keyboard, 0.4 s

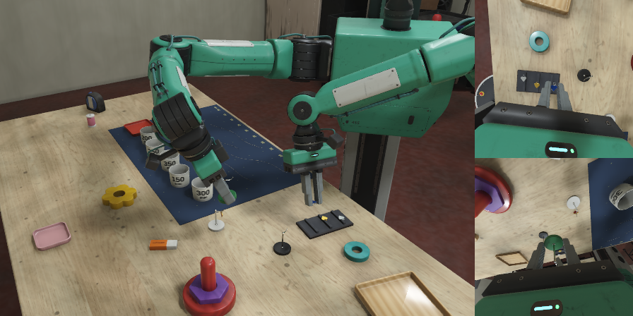R -30 534 777, 41 90 13, -30 0 95, 38. L 168 593 830, 11 94 -32, -94 -1 -35, 14. Base. Camera 680, 0 50 86, 100 1 0

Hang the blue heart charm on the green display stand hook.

R> x9 L> a19 r58 s2 k18 e30 l1 x5
